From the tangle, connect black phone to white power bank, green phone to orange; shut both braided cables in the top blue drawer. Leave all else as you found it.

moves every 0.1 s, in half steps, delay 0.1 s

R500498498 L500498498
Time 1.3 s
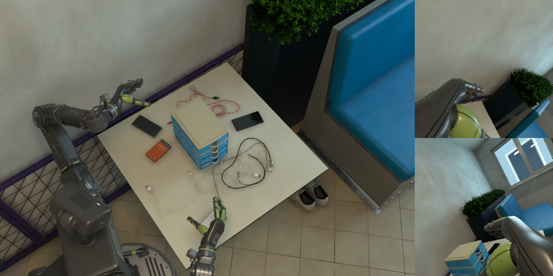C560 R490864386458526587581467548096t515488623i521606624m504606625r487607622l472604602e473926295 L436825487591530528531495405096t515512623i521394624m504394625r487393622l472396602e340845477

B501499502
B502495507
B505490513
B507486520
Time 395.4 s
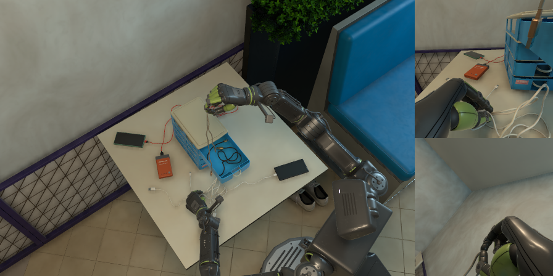C560 R495789441414545478456411489000t518538607i519550608m507545563r490543556l478542551e594846461 L487941432523579556581516444000t514457625i524446626m505452625r490457556l478459551e501885318

R504474500 L492514498
R504478500 L492512498
R504486502 L496506498
hold
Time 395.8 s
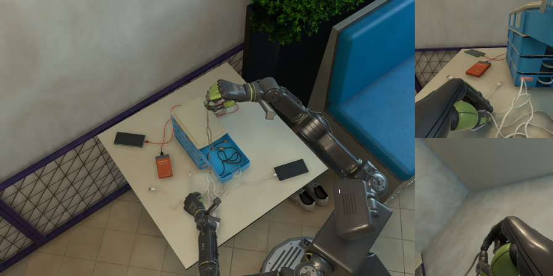C560 R495784441414545478456411489000t518538607i519550608m507545563r490543556l478542551e594842457 L485944432523579556581516444000t514457625i524446626m505452625r490457556l478459551e501887319

hold
hold
hold
hold
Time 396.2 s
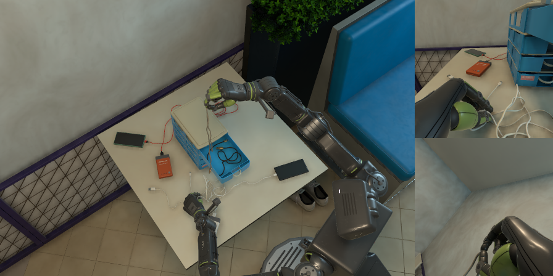C560 R495783441414545478456411489000t518538607i519550608m507545563r490543556l478542551e594841457 L484945432523579556581516444000t514457625i524446626m505452625r490457556l478459551e501887319

hold
hold
hold
hold
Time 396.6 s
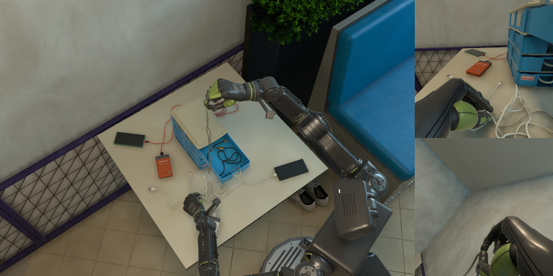C560 R495783441414545478456411489000t518538607i519550608m507545563r490543556l478542551e594842457 L484945432523579556581516444000t514457625i524446626m505452625r490457556l478459551e501887319

hold
hold
hold
hold
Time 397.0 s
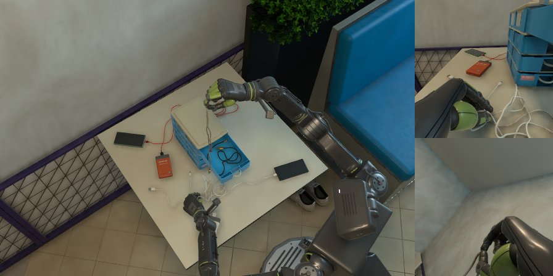C560 R495783441414545478456411489000t518538607i519550608m507545563r490543556l478542551e594842457 L484945432523579556581516444000t514457625i524446626m505452625r490457556l478459551e501887319

hold
R506484498496506500500 L504498500i498510496
R506470498492512500500 L504500502t501491497i499502498m501498499r500501502l500501501
R506464496490514502500 Lt501512500i500485501m501481502r500502507l501501503
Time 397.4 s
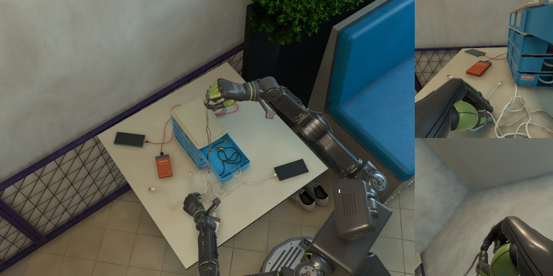C560 R495782441413545479456411490000t518538607i519550608m507545563r490543556l478542551e594841457 L484945432523579556581516444000t514457625i525446626m505452625r490457556l478459551e501887319

R506466498488514502500 Lt501524499i499481500m501468502r500502506l501502507
R506468502488514500500 L504498502t501526500i499479499m500473501l501501505
R508470508490514500500 L504500502t500521499r500500502
R512474512492512502500 L504500502t499510499m500496498r500500502l500500502
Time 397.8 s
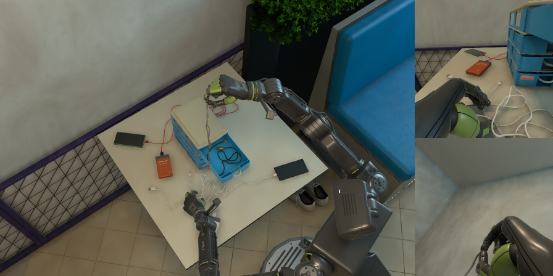C560 R495775441411543484456410502000t518538607i519550608m507545563r490543556l478542551e595835454 L485945432523579556581516444033t516475625i524428626m506425627r490460562l479461556e501887319

R516478518492512502500 Lr500500502
R518484524492512500500e516488506 L504498502r500500502l500500502
R520488530492512500500 Lr500500502l500500502
R524492536492510502500
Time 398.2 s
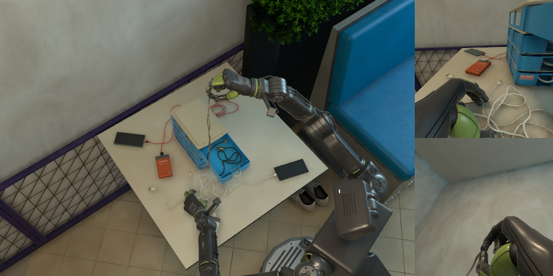C560 R497771445410542490457411512000t518538607i519550608m507545563r490543556l478542551e598832453 L485945432523579556581516444048t515485624i524422625m506421625r490460564l479461558e501888319

R526496540494508502500 L504494500498502502500
R526498544494508500500 L504486498490504504500
R528498544494508500500 L502474496484506506500
R528498542494508500500 L502466492482508508500
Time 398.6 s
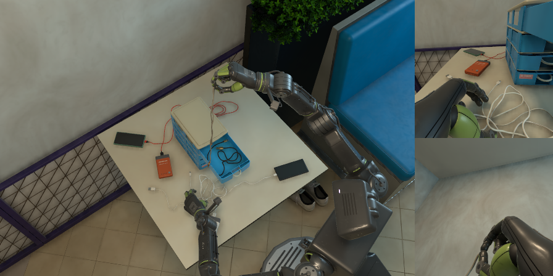C560 R501770454409541494459411520000t518538607i519550608m507545563r490543556l478542551e601833458 L485945432523581554580516443049t515485624i524422625m506421625r490460566l478461560e500885320

R526498542494508500500 L500466490480510510500
R524500536494508500500 L502464488478510510500e500426524
R522502534496508500500 L502460488478508510500e504426520
R518502528496506500500 L502454484480508510500e506440508
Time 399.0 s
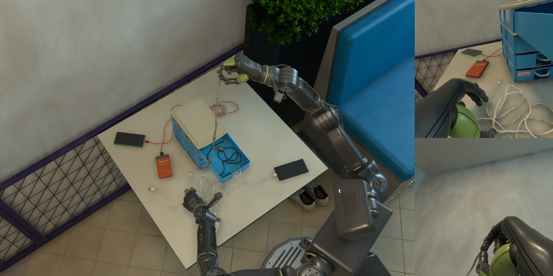C560 R506770463409541498460412526000t518538607i519550608m507545563r490543556l478542551e604834462 L485938429520589540575512435049t515485624i524422625m506421625r490459566l478461560e500871323

R516502524496504500500 L504448480482508508500e506456496
R514502518498504500500 L504440476484508506500
R514506516498504500500 L506438474486506506500
R512508512 L504440474486506506500
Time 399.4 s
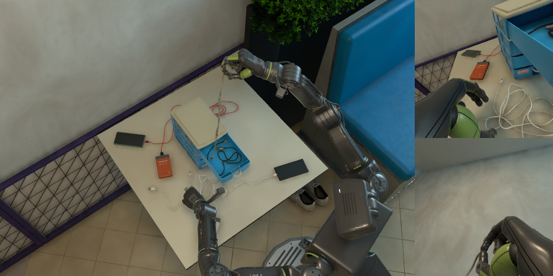C560 R509771468409541500461413530000t518538607i519550608m507545563r490543556l478542551e607835465 L485928425516595526571507430049t515485624i524422625m506421625r490459566l478461560e501859322

R508506508 L506444478486506506500
R504506504 L504462486490504504500
R504508502
R504510500
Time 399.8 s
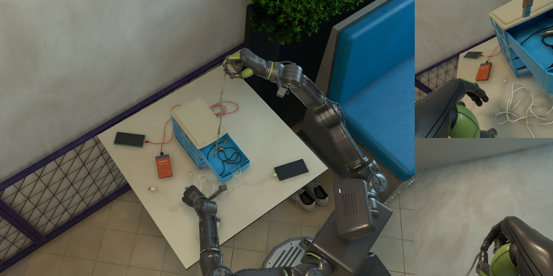C560 R510773470409541501461413531000t518538607i519550608m507545563r490543556l478542551e608837467 L486918420513598518568504427049t515485624i524422625m506421625r490459566l478461560e503853319

R504510500
R504508500
R504508498
hold
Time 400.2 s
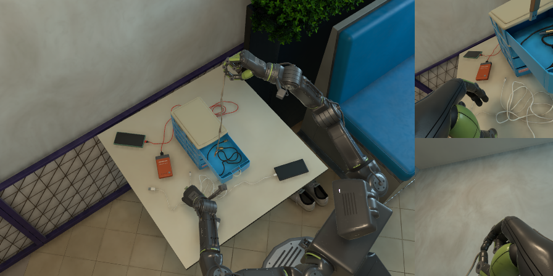C560 R510776470409541501461413531000t518538607i519550608m507545563r490543556l478542551e608839468 L485918419513598517568503427049t515485624i524422625m506421625r490459566l478461560e503853319

hold
hold
hold
hold
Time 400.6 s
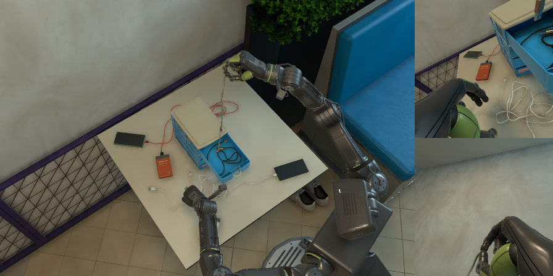C560 R510777470409541501461413531000t518538607i519550608m507545563r490543556l478542551e608840469 L486918419513598517568503427049t515485624i524422625m506421625r490459566l478461560e503853319

hold
hold
hold
hold
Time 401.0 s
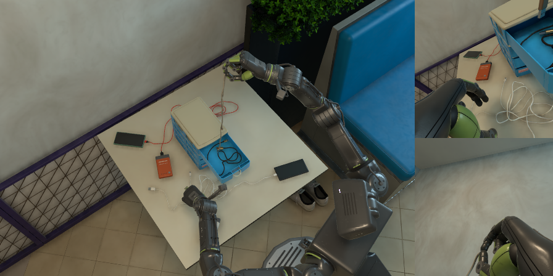C560 R510776470409541501461413531000t518538607i519550608m507545563r490543556l478542551e608840469 L486918419513598517568503427049t515485624i524422625m506421625r490459566l478461560e503853319

hold
hold
hold
hold
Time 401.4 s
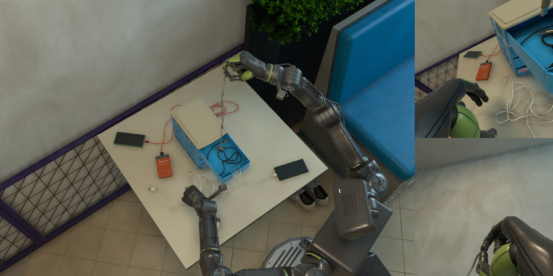C560 R510776470409541501461413531000t518538607i519550608m507545563r490543556l478542551e608840469 L486918419513598517568503427049t515485624i524422625m506421625r490459566l478461560e503853319

hold
hold
hold
hold
